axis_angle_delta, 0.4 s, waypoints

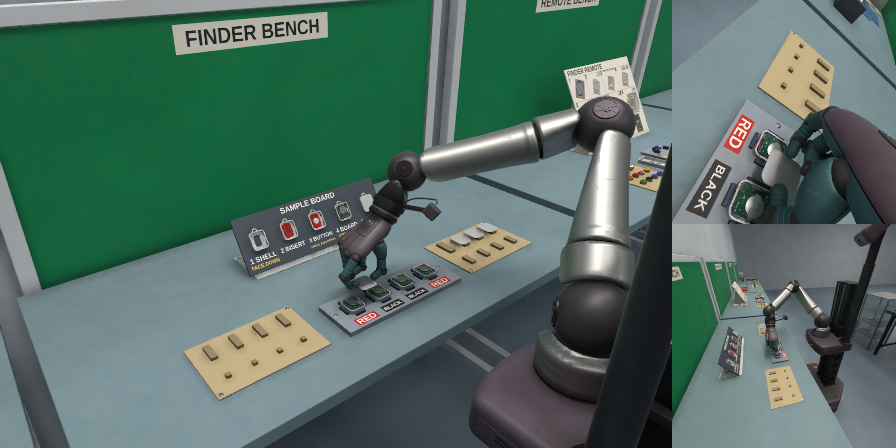R 444 127 47, 0 0 -100, 4 100 0, 17, tips 17 24 107, 17 68 108, 6 45 64, -10 43 57, -22 41 52. Base. Camera -222 682 625, 72 -53 -46, -60 -80 -1

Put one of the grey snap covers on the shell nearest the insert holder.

position: -0.7 3.7 -1.4; rotation: 0.76 -0.41 -0.51 0.4; gripper: 0.2; thumb: 0.0 0.4 -0.2; index: 0.1 -0.5 -0.2; middle: 0.0 0.0 0.0; ring: 0.0 0.0 0.0; little: 0.1 -0.1 0.0
base: 0.0 0.0 0.0
